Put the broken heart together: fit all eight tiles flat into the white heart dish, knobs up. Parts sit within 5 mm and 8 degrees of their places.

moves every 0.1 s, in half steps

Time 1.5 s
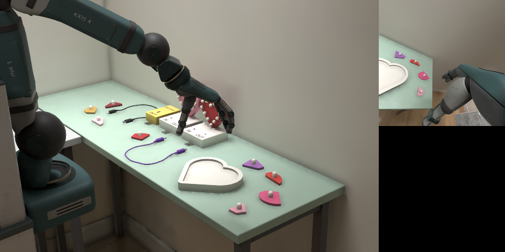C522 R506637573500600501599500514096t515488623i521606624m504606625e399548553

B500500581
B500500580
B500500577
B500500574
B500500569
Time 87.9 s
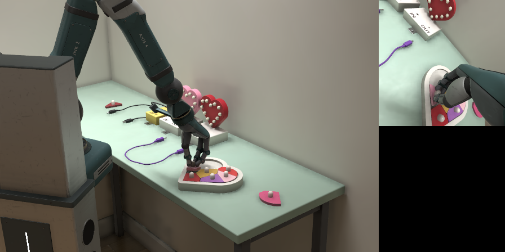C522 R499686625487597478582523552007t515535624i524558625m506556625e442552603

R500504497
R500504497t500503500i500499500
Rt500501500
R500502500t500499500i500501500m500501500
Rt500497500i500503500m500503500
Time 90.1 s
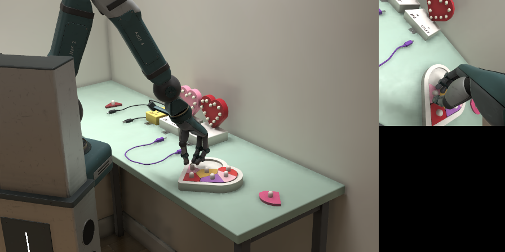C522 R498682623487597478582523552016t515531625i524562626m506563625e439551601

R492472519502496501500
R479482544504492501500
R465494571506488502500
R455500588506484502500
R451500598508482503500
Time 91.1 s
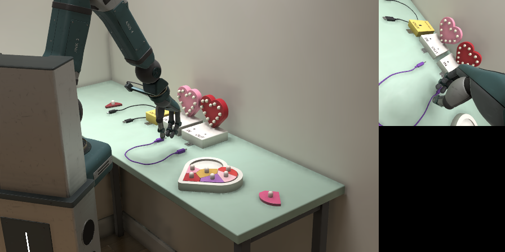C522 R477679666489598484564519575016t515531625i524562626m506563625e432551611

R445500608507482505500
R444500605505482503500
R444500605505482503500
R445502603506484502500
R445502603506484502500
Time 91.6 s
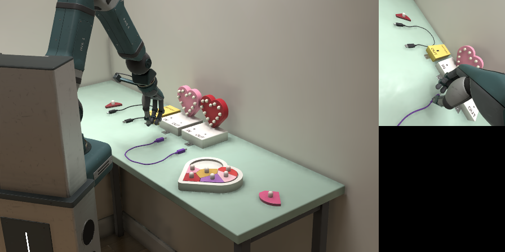C522 R464679694489598486550518585016t515531625i524562626m506563625e432554623

R445500603503484502500
R445500603503484502500
R445500603504484501500
R445500603503484500500
R446502602503484500500
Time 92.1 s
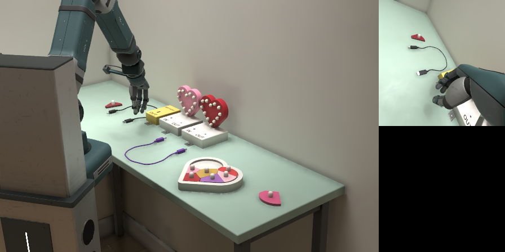C522 R450679721490599486536517592016t515531625i524562626m506563625e430561638

R446502602503484500500
R446500602503484500500
R447500600504484498500
R449500598504484498500
R447500600504484498500
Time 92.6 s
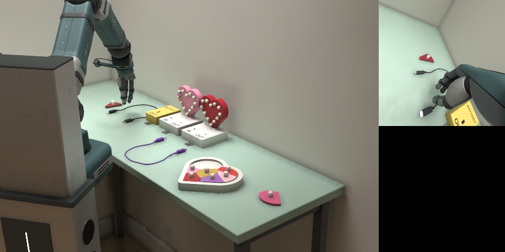C522 R437679749494599486522515597016t515531625i524562626m506563625e426573653

R447500600502484497500
R450500599502484497500
R450502599502486497500
R451506595504486498500
R460516579504488498500
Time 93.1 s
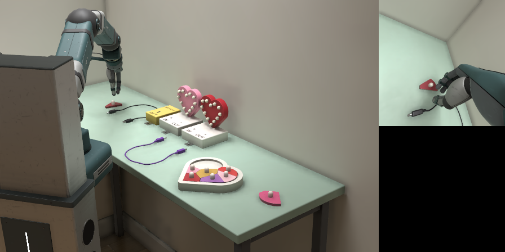C522 R425680773498599487509514599016t515531625i524562626m506563625e421593668

R470526557504492498500
R485524531503496500500
R495516511
R499508502
hold
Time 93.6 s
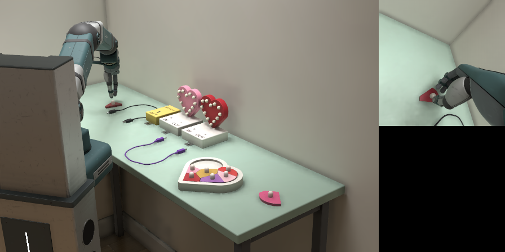C522 R421685781499599488505512599016t515531625i524563626m506563625e419604674

hold
R500500500
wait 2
R500512500498498499500
R500524500
R500528500
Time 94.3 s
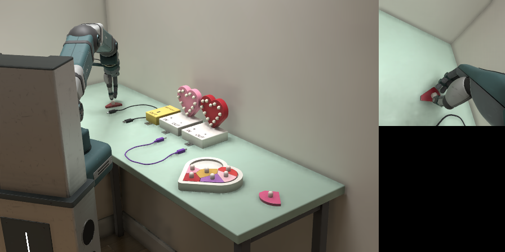C522 R421687781500599487504513599016t515531625i524563626m506563625e419606674

R500524500
R500516500
R500508500
R500504500
hold
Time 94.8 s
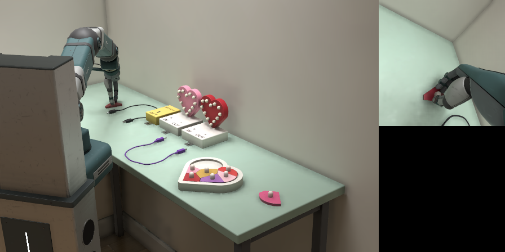C522 R421691781500599487504513599016t515531625i524563626m506563625e419608675

hold
Rt500506500i500494500m500495500
hold
R501502498t500507500i500494500m500495500
Rt500501500i500494500m500499500
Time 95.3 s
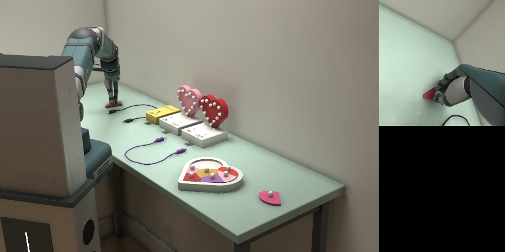C522 R421691781500599487504513599007t515536625i524557626m506559626e419608675

Rt500501499i500494499
Rt501506498i499498499m500497499
Rt501507498i499500499
Rm500497499
hold
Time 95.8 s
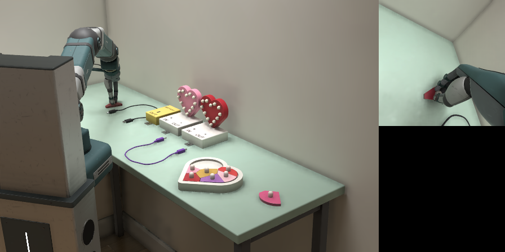C522 R421691781500599487504513599006t515536625i524556626m506559626e419608675

hold
hold
R500498500
R500496500
R500492500
R499486502
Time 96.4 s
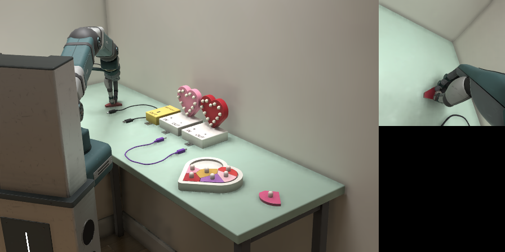C522 R421691781500599487504513599006t515536625i524556626m507559626e419608675

R500478500
R504456491498498499500
R513438478497496498500
R525436454493490493500
R537446433488486489500
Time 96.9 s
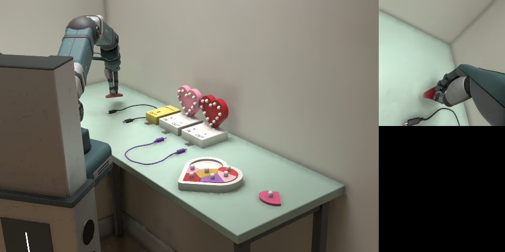C522 R424679776503599485501515599006t515536625i524556626m507559626e420597670

R546466417485484490500
R550486411484482489500
R552498407481480489500
R552500407481480489500t499505499
R552500407482480490500
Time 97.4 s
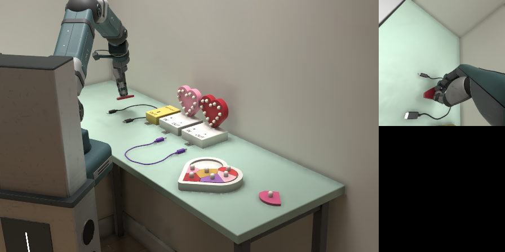C522 R436674754515595474488528595006t515537625i524556626m507559626e425579659

R552500407481480492500
R552502407480478493500
R552502407482478495500
R552502407483480496500
R555500407482478497500
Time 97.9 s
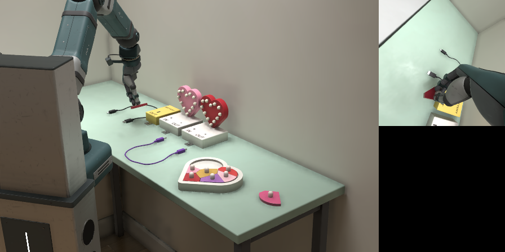C522 R451674725529588463471545584006t515537625i524556626m507559626e429569648

R555500407482478497500
R552502407483478500500
R552502407482478502500
R555502407483478503500
R554500406485478504500
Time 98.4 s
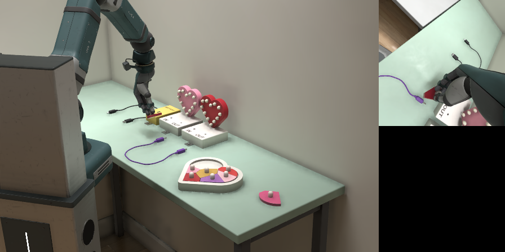C522 R464674702537582457456556570006t515537625i524556626m507559626e434563638

R554500406484478506500
R554500406485478507500
R554500406487478508500
R552500405488478511500
R552500407489478512500
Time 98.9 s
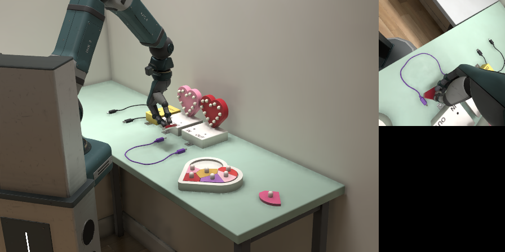C522 R480674674542579455438561550006t515537625i524556626m507559626e440559629

R552500407491478513500
R552500407491480516500
R552500407493480517500
R550500411497480518500
R548502414499480519500
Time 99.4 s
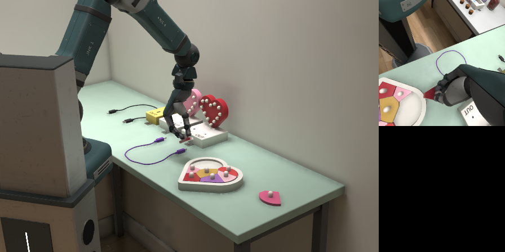C522 R495674648539582459422553533006t515537625i524556626m507559626e448558620

R542508422500482517500
R531524446501488513500
R517534473500494507500
R506530492500496503500
R500518500
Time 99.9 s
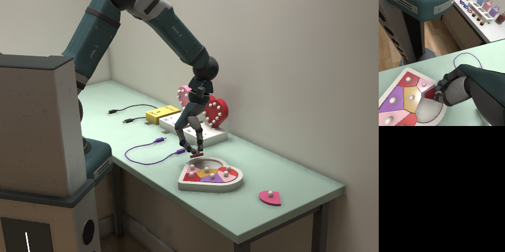C522 R502680634534587463414544524006t515537625i524556626m507559626e456561617

R499508502500500500500
R499504502
hold
hold
hold
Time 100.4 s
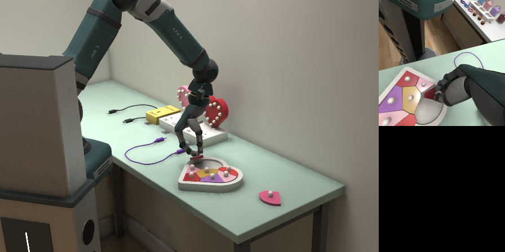C522 R502681634534586463414544524006t515537625i524556626m507559626e456562618

R498504496502496501500
R497508491503492502500
R497510493502494501500
R500512497
R500510500
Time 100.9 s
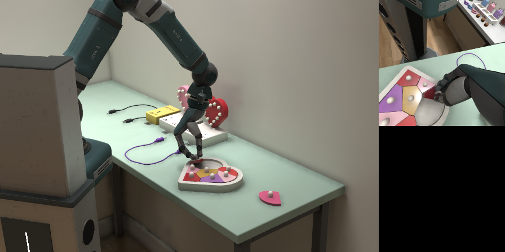C522 R501684633535587466412543521006t515537625i524556626m507559626e457562618

R500508500
hold
R500502500t500503499
R500502500t500501500i500499500m500499500
Rt500499500i500501500m500501500
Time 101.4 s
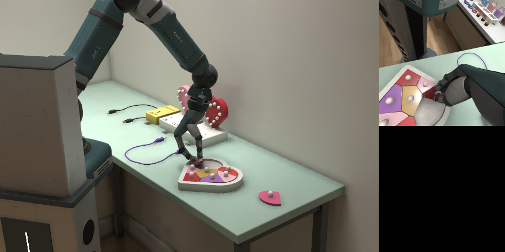C522 R501685633535587465412543521007t515535625i524556626m507559626e458563618

Rt500497500i500504500m500504500
Rt500497500i500505500m500505500
Rm500503500
Rm500499500
hold
Rt500500499m500498499
R501502498
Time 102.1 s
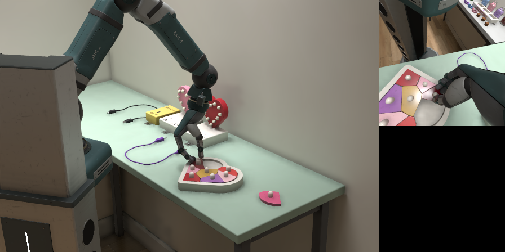C522 R501685633535587465412543521013t515533625i524561626m507561626e458563618

hold
R502502497i500499500
hold
R503496500
R503494500
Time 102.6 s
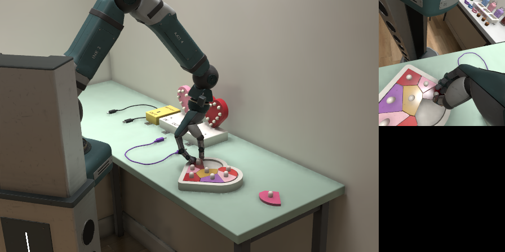C522 R502685633535587466412543522013t515533624i524560626m507561625e458563618

R500496500
hold
hold
hold
R500490500t500498500i500502500m500502500
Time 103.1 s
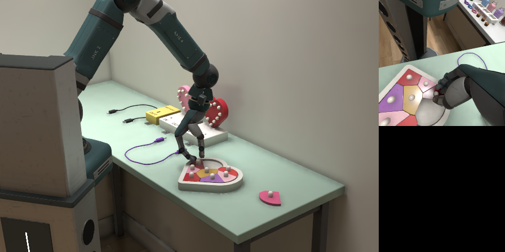C522 R502685633535587466412543522013t515533624i524560626m507561625e458563618

R501482498500500500500
R502478497500504500500
R506478495500510497500
R519486487498530489500
R532496476498550482500
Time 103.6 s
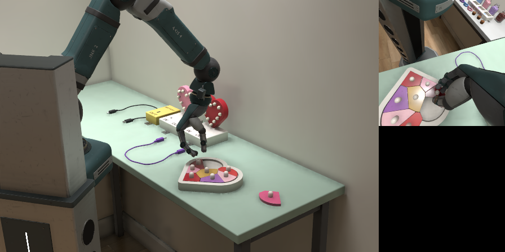C522 R504679631534586461417547531016t515531624i524562626m507563625e456561615

R543502466499566477500
R548502463500574476500
R549500461502576477500
R550500459502578477500
R551500458504578476500
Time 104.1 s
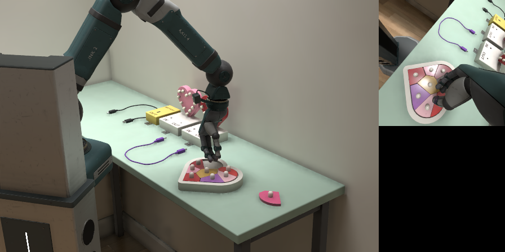C522 R516680620517580442467560573016t515531624i524562626m507563625e459561609

R551498458506578477500
R551498458509578477500
R551498458510578478500
R551498455512578479500
R550498452515578479500
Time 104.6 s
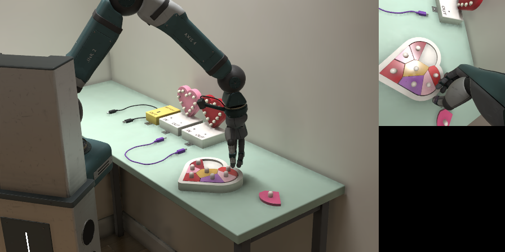C522 R530679608491584446537553576016t515531624i524562626m507563625e462561601

R552498451516576477500
R549496451518574478500
R549498451520576478500
R547498450522574479500
R545500449523572477500
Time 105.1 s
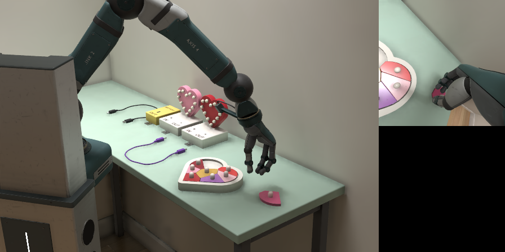C522 R543679596479594475589530535016t515531624i524562626m507563625e464562594

R542502451525568478500
R534514458521556480500
R526526469516542484500
R514524483510524490500
R503516492
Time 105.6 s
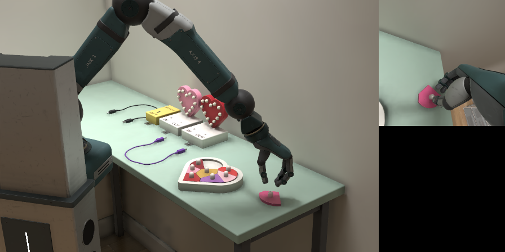C522 R552683588487599500599513495016t515531624i524562626m507563625e467565590

R500510497
R501504498500500500500
hold
R498500499
hold
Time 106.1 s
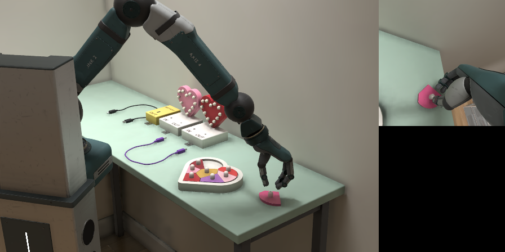C522 R552685587488599501599512493016t515531624i524562626m507563625e468565589

hold
R496512502
R492524501
R494528501
R498524499
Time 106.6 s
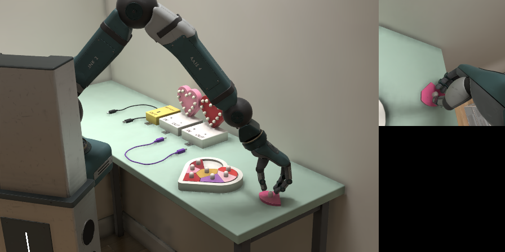C522 R551688588488599501599512493016t515531624i524562626m507563625e470567589

R498518499
R500510500
hold
hold
Rt500505500i500494500m500495500
hold
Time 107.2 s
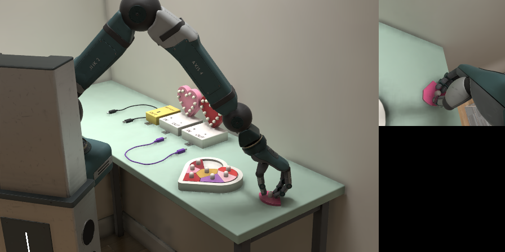C522 R551691588488599501599512493015t515532624i524561626m507562625e471568589

R500502500t500505500i500493499m500495500
Rt500505500i499493499m500495500
Rt500499500i499499500m500495500
Rt500503499i499498499m500499499
Rt501505498
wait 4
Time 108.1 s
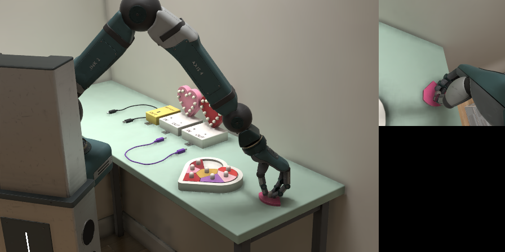C522 R551692588488599501599512493007t515535624i524556625m507558625e472568589

R500498500
R500496500
R500492500
R500486500
R500478500
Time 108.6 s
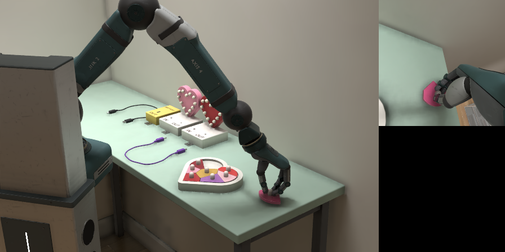C522 R551690588488599501599512493007t515535624i524556626m507558625e471567589

R498458503498494503500
R494442508494488505500
R489442516489474509500
R484454526484460513500
R481474531480450515500
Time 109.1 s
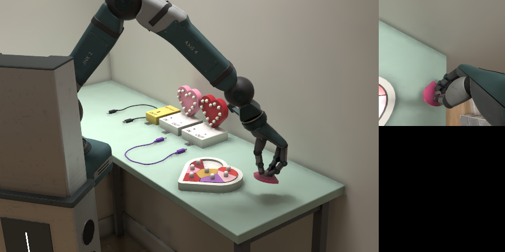C522 R548677591483598490598518511007t515535624i524556626m507558625e463562591

R477492533479446517500
R476500534481444516500
R475502536481444516500
R473502535483442517500
R473500535484442516500
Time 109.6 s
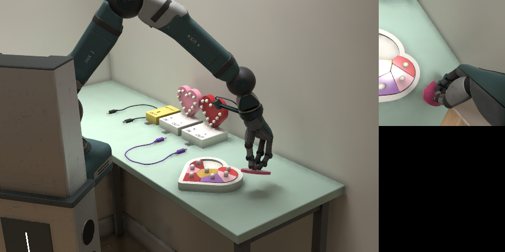C522 R541676599482590459571540557007t515535624i524556626m507558625e463562596

R473500535485442514500
R473502535487442515500
R473502532489442516500
R473502532489440516500
R471500531490440515500t500503499m500498499
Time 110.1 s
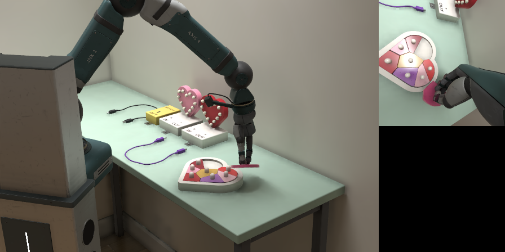C522 R534676607499582443524555580007t515535624i524556626m507558625e463562601

R469500530491442516500
R469500530491440516500
R472500529494440515500
R473500528494440515500
R472500527496440517500
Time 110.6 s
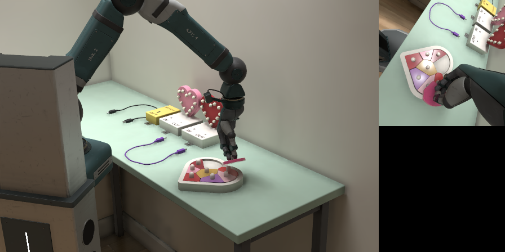C522 R527676615519580443475560576007t515535624i524556626m507558625e461562606

R472500527497440518500
R472500527499442516500
R473500525500442517500
R474498523500440517500
R474498523502440518500
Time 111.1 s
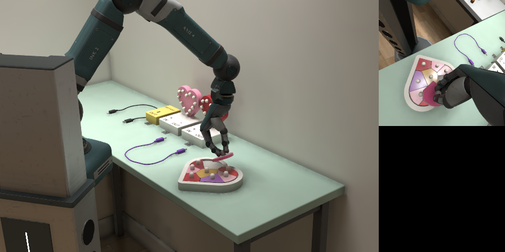C522 R520676623536584460426552543007t515535624i524556626m507558625e460562610

R473500525503440519500
R474500523503442519500
R477498523505444521500
R478500521505446521500
R482504519506452519500
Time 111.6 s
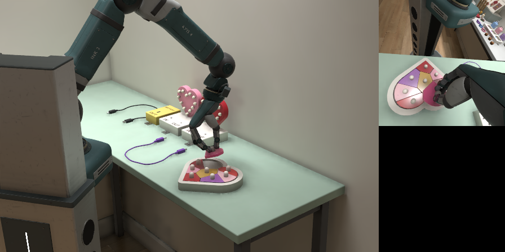C522 R513676631534593484406535499007t515535624i524556626m507558625e459562613

R488516514505466513500
R493526507503482507500
R498522503500492503500
R500512500
R501506498
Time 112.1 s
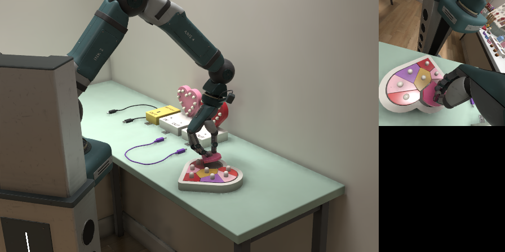C522 R511681632531595490405530487007t515535624i524556626m507558625e462565616

R500504497
R500502500
hold
R500500500
R500500500500500500500
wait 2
R501502498501500498500
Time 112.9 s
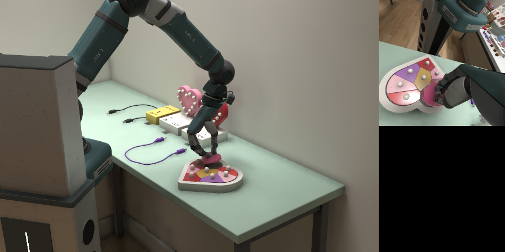C522 R511682632531594490405530487007t515535624i524556626m507558625e462565616

R503504495501498498500
R502506497
R503510500
R500510500500500500500
R499508502
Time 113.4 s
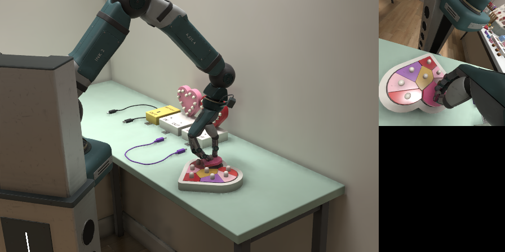C522 R512684632532594491406530487007t515535624i524556626m507558625e463566616

R499506502
R500504500m500499500
R500502500t500501500i500499500
R500502500t500499500i500501500m500501500
Rt500498500i500502500m500502500
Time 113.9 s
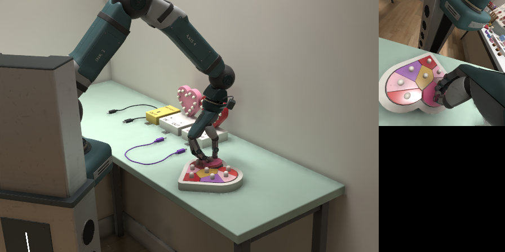C522 R512685632532594491406530487008t515534624i524557626m507558625e464566616

hold
hold
Rt500501500
R500502500t500501500
R501504498m500502500
R503504500
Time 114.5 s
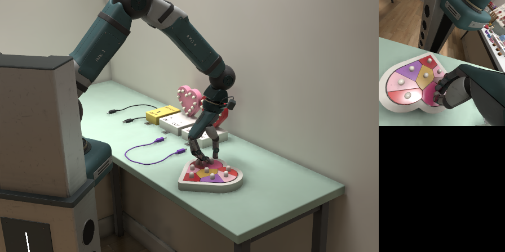C522 R512685632532594491406530487009t515534624i524558626m507558624e464566616

R503504500
R503500500
R500494500
hold
Ri500502500
